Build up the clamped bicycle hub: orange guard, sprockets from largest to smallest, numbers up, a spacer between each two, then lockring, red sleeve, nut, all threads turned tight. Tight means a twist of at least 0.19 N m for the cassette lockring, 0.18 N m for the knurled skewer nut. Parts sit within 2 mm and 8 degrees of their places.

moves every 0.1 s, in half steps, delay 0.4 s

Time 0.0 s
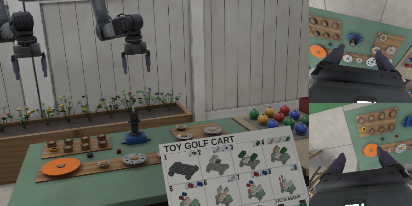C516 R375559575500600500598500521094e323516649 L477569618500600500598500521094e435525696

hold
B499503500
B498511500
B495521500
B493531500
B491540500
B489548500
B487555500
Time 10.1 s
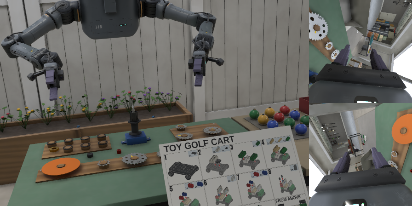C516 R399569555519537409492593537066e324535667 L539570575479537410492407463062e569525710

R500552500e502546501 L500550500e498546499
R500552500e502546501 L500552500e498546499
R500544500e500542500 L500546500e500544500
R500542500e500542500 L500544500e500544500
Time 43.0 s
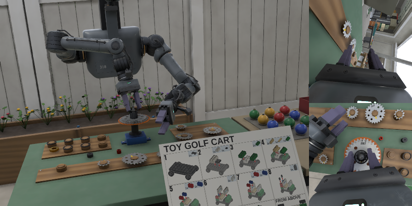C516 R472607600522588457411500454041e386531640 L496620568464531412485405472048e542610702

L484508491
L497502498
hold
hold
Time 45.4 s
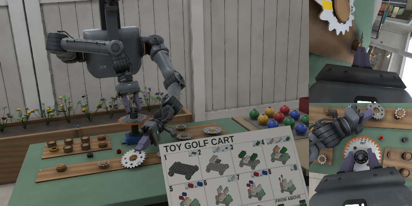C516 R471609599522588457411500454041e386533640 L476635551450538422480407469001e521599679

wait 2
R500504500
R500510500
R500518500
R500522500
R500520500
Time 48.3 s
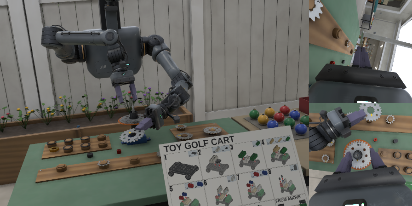C516 R465596598521588457410500456054e379526642 L477612559435521427487402484001e533600685

R425580474500512500500 L501470588492512509500e526530560
R428586473500514500500 L499484584495508509500
R431586475500514500500 L500498578496506507500
R436580475500512500500 L499508571495506504500
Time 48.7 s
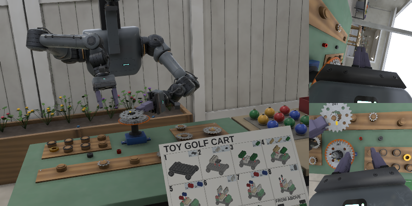C516 R443601593518588455407500463059e361528642 L478599578426509433493400494001e543606698

R443570479500512500500 L501512560496504503500
R459550484500508500500 L500516541498504503500
R475530491500504500500 L499522522
R490512494 L500528509
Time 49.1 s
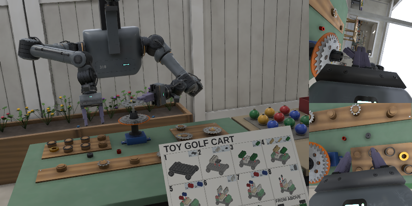C516 R429617588514588454404500471059e351539643 L478595595422503437498400498001e549612711

L499530502
R500500500 L501528498
L501526498
L500518500
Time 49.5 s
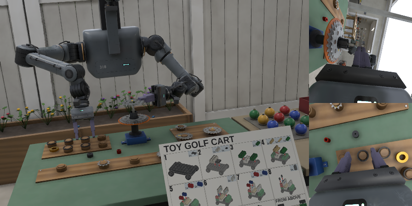C516 R418631584511588454403500478059e346545643 L478598606420500439500400500001e551615720

L500510500
L500504500
hold
hold
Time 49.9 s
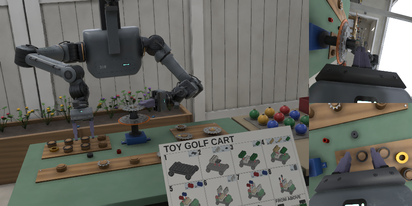C516 R417631584510588453402500478059e345546643 L478605607420500440500400500001e550616722

R500504500 L498508499
R500508500 L498516499498502499500
R499514502 L497514501
R499518502e504504497 L500506500
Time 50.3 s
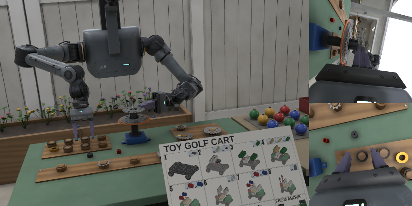C516 R417631584510588453402500478059e345546643 L478606607420500440500400500001e550616722

R498522499e506502497
R499522497e504508497
R500516500 L500500500
R500510500500502500460 L499500502
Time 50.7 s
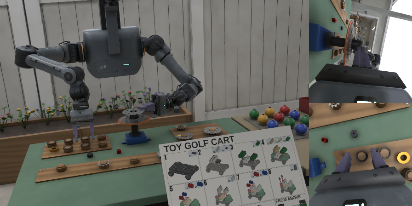C516 R417633584510588453402500478059e346546643 L477609607420500440500400500001e550617722

R500506500500502500460 L497502501
R500502500500500500460 L497500496
L501500498
R500500500500500500460 L503500499
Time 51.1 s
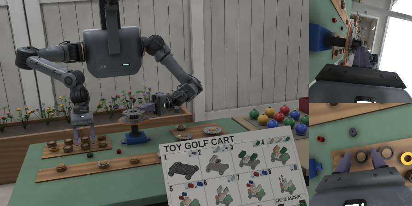C516 R417638584510588453402500479059e346548643 L477609607420500440500400500001e550617722

R500500500500500500490 L502500501
R500500500500500500490 L498500503
R500500500500500500490 L499500502
L500500500
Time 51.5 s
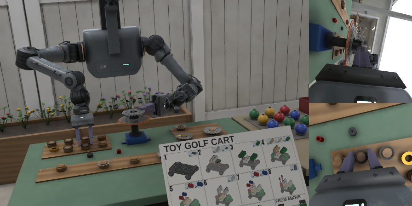C516 R417638584510588453402500479042e347548643 L477609607420500440500400500001e550617722

L501502498
hold
L500502500
hold
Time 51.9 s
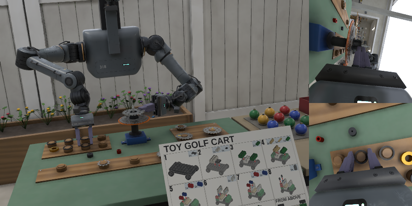C516 R417638584510588453402500479042e347548643 L477609607420500440500400500001e550617723

hold
hold
R500498500 L500502500
R500494500 L500506500
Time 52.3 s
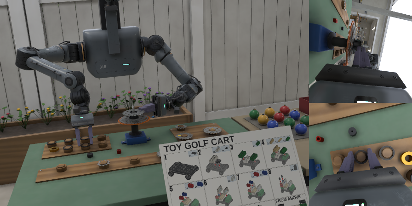C516 R417638584510588453402500479042e347548643 L477610607420500440500400500001e550617722

R500490500 L498508499
R500488500 L498508499500500500512
R500484500 L500504500
R502480501
R509476505500498500500
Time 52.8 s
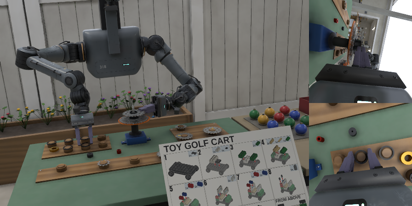C516 R417637584510588453402500479042e347548643 L477611607420500440500400500001e550617723

R518470513500496500500
R532458520500492500500
R543448529500490500500
R552442534500488500500 L503500502
